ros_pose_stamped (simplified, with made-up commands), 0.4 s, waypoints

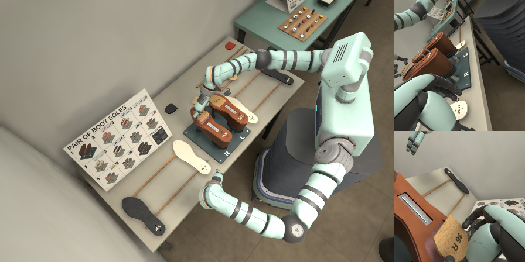R 633 85 192, 0 -2 -100, 50 87 -1, 33, tips 13 8 92, 13 70 92, 6 38 53. L 499 377 135, 0 0 -100, 0 100 0, 63, tips 13 -1 105, 18 -77 105, 3 -77 105. Base. Camera 513 680 1158, 11 -46 -88, -98 -22 -1
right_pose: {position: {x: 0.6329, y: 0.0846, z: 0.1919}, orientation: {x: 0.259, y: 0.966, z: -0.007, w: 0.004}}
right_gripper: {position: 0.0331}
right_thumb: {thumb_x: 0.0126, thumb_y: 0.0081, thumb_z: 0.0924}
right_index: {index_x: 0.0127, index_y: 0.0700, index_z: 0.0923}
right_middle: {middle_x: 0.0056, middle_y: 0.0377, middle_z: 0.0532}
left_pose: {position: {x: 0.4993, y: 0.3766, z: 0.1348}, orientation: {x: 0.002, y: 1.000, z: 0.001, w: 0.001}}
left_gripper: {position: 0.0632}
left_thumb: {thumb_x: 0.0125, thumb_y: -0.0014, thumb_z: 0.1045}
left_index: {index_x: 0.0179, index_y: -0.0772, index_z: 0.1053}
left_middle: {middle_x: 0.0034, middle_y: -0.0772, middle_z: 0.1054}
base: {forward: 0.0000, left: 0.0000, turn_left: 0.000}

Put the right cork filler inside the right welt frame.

right_pose: {position: {x: 0.6319, y: 0.0832, z: 0.1911}, orientation: {x: 0.259, y: 0.966, z: -0.007, w: 0.004}}
right_gripper: {position: 0.0176}
right_thumb: {thumb_x: 0.0136, thumb_y: 0.0150, thumb_z: 0.0914}
right_index: {index_x: 0.0137, index_y: 0.0631, index_z: 0.0908}
right_middle: {middle_x: 0.0056, middle_y: 0.0372, middle_z: 0.0534}
left_pose: {position: {x: 0.4993, y: 0.3767, z: 0.1348}, orientation: {x: 0.002, y: 1.000, z: 0.001, w: 0.001}}
left_gripper: {position: 0.0634}
left_thumb: {thumb_x: 0.0126, thumb_y: -0.0009, thumb_z: 0.1045}
left_index: {index_x: 0.0179, index_y: -0.0774, index_z: 0.1053}
left_middle: {middle_x: 0.0034, middle_y: -0.0770, middle_z: 0.1054}
base: {forward: 0.0000, left: -0.0001, turn_left: 0.000}
